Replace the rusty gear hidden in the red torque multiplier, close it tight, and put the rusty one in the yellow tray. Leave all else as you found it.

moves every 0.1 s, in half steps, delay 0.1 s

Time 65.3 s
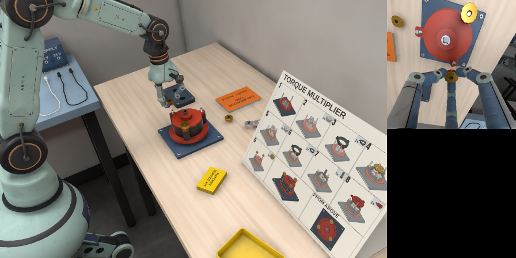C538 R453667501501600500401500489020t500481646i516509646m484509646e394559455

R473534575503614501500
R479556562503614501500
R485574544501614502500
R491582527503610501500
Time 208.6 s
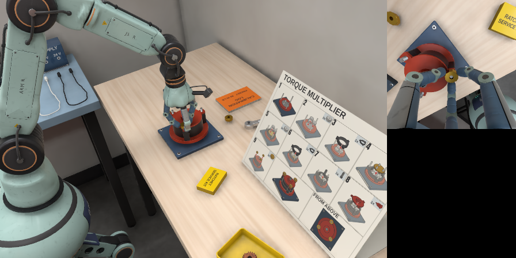C538 R466673474500600500442500419028t500478646i519511646m482511646e399560449

R500500500500382500500i502501500m498501500
R500500500500382500500t500499500i502501500m498501500
R500500500500382500500i502501500m498501500
R500500500500382500500t500498501m498500501
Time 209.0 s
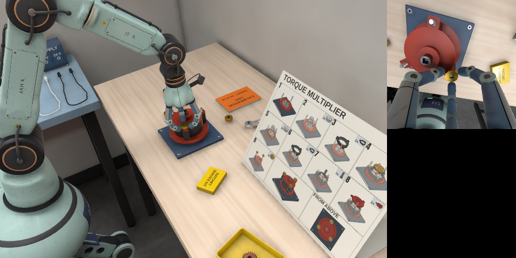C538 R466673474500600500527500404031t500476646i521512646m480512646e399560449

R502500499500380500500
R500500500498382501500
R500500500497384499500
R500500500500382500500
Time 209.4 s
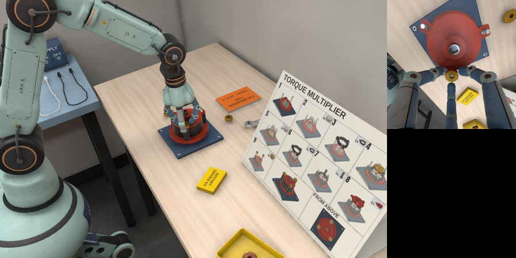C538 R466673474500600500592500461034t500474647i521512646m478512647e399560449

R500500500500382500500
R500500500500380500500
R500500500498382501500
R500500500498380501500
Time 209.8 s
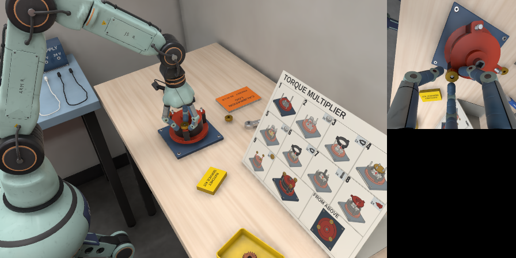C538 R466673474500600500588500548034t500474647i521512646m478512647e399560449

R500500500500382500500
R500500500500382500500
R500500500499382498500
R500500500499382498500
